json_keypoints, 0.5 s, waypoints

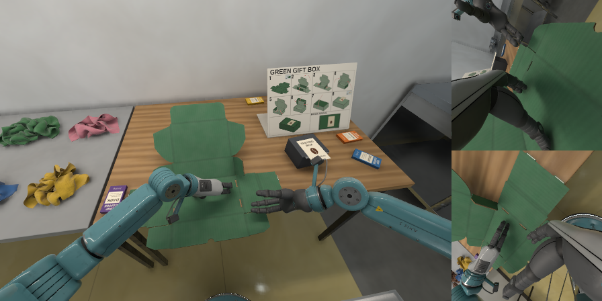R 374 -137 890, 16 99 -1, 16 -4 -99, 96, tips 15 -12 123, 21 106 124, 4 107 125. L 474 -13 794, 40 -5 -92, 0 100 -5, 96, tips 15 16 119, 21 -104 125, 4 -106 125. Base. Head -8 47. Camera 147 -12 1359, 68 -10 -73, -15 -99 0
{"right": {"points": [355.2, -255.6, 891.8, 364.3, -134.9, 947.5, 383.3, -139.3, 833.1], "thumb": [15.2, -12.2, 123.0], "index": [21.2, 105.8, 124.2], "middle": [3.6, 106.5, 125.1]}, "left": {"points": [426.5, -7.1, 903.6, 474.6, 45.1, 790.9, 474.2, -70.7, 796.7], "thumb": [14.9, 16.2, 119.3], "index": [21.1, -103.6, 124.6], "middle": [4.4, -106.4, 125.0]}, "base": [0.0, 0.0, 0.000], "head": [-0.148, 0.820]}

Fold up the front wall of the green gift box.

{"right": {"points": [245.3, -207.6, 865.2, 279.4, -94.6, 927.1, 281.6, -91.3, 811.2], "thumb": [15.0, -12.0, 123.1], "index": [20.4, 105.0, 124.1], "middle": [4.2, 106.3, 125.3]}, "left": {"points": [426.5, -7.1, 893.1, 473.6, 47.9, 782.5, 472.9, -63.1, 782.6], "thumb": [15.4, 16.0, 119.4], "index": [25.6, -89.6, 127.6], "middle": [3.9, -106.9, 125.5]}, "base": [0.2, -0.1, 0.000]}
